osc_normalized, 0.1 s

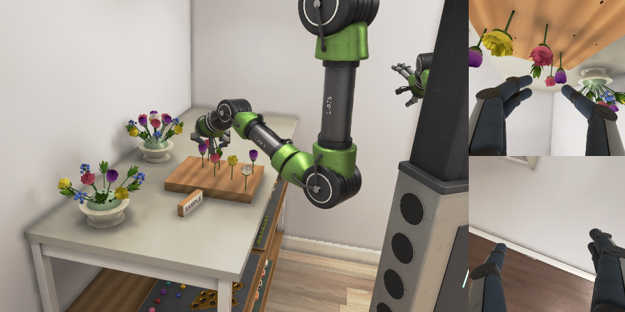R 536 -381 1162, 94 -25 -22, 29 31 90, 126, tips 0 -75 146, 12 74 147, -12 74 147. L 526 352 1007, 70 -24 -67, 30 95 -3, 46, tips 0 32 145, 12 -31 146, -12 -31 147. Base. Camera -648 676 1471, 87 -30 -39, -31 -95 3

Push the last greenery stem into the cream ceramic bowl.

[0.000, 0.000, 0.000, 0.000, 0.000, 0.000, -1.00, 0.000, 0.000, 0.000, 0.000, 0.000, 0.000, 0.000, 0.000, 0.000, 0.027, -0.043, -0.052, 0.007, -0.024, -0.021, 0.28, 0.000, 0.000, 0.000, 0.000, 0.000, 0.000, 0.000, 0.000, 0.000, 0.000, 0.000, 0.000]
